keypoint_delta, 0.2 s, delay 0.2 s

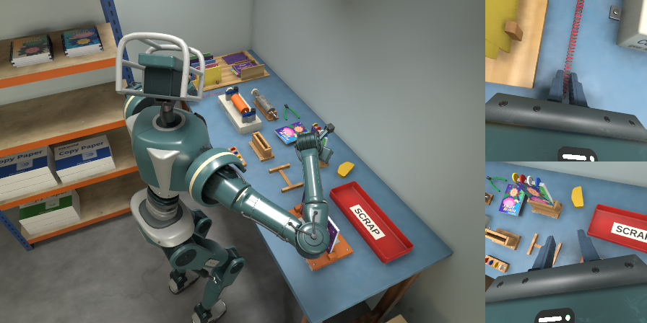R 282 841 873, 38 76 53, 81 1 -59, 41. L -241 1063 1578, 49 85 20, 39 0 -92, 11. Base. Camera 1898, 0 71 71, 100 0 0

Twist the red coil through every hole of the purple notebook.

R500500500 L500428500498499505502499496 B500500500
